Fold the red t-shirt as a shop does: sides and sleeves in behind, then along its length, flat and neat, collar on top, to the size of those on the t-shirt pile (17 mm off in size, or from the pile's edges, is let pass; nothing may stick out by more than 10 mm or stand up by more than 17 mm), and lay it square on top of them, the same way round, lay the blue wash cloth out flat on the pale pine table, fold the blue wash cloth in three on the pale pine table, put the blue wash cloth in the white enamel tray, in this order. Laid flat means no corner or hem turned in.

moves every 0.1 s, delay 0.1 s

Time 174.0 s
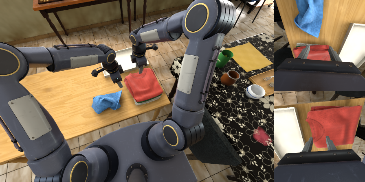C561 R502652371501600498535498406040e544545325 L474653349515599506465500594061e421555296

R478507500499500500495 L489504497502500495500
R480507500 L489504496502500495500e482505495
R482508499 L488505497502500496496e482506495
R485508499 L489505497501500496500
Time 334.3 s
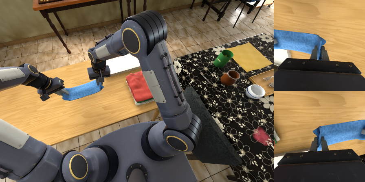C561 R445658351478597493410477463012e505550318 L399657332520597510409523464012e403546271

R513489523502500500500 L513489523
R515492524 L515491524501501501500
R516494525501501500500 L515494525
R517496526 L516496526501500501500
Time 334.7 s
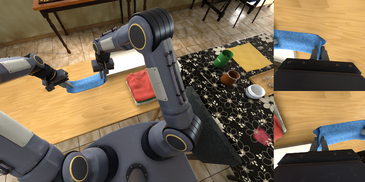C561 R450654360478597495410478463012e509550321 L404654342520597511409522465012e406547276

R518496527501500501500 L517497527
R519498526 L518497527502500500500
R521497528501501500500 L519497528
R521497529501501500500 L520497528
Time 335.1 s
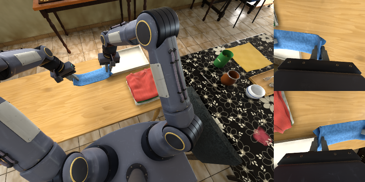C561 R457653372477597495410477463012e514552325 L411653354520597512409523465012e409549282

R522498529 L521497529501501501500
R522499528501500500500 L521498528
R523498527 L522498528
R523498526501501500500 L522498527
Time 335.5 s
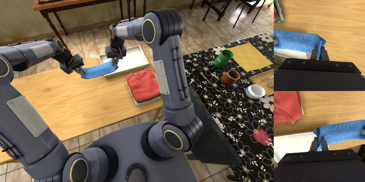C561 R465652384477597496410477464012e518555330 L420652366519597513409523466012e414553290

R524498526502501500500 L523498526501500501500
R523499525 L522499525
R523499524 L522499524
R523500522 L521500522501500500500
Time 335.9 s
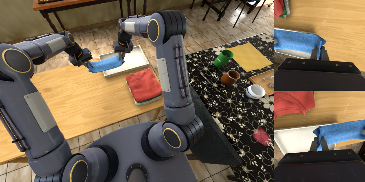C561 R475652395477597498410477464012e522558335 L429652377518597513408522466012e420558298

R523501521501500500500 L522501521
R522503519 L522503519501501500500
R521505518501501500500 L521505518
R521507517 L520507517
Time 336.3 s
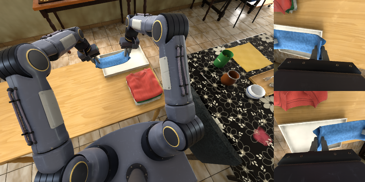C561 R484653403476597498410477464012e526562339 L438653386519597514408522467012e425563305

R520508516 L519508516501500501500
R519509514501500500500 L518509515
R519509514 L518510514
R518509512 L516510512501500500500
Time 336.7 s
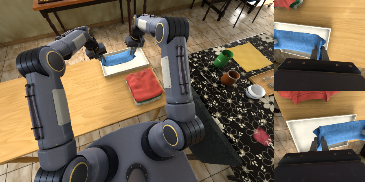C561 R493657411476597499409477464012e530568343 L447657394518597515408522467012e433572312

R516508511 L515509510
R514507509 L513507509
R512506507 L512506507
R508504504501501500500 L507504504
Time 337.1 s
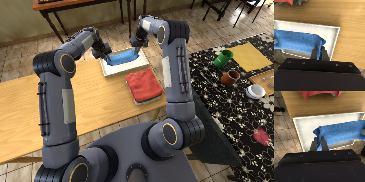C561 R498661415476597499409477464012e532571346 L452660398518597515408522468012e436576314

hold
hold
R500498499
hold
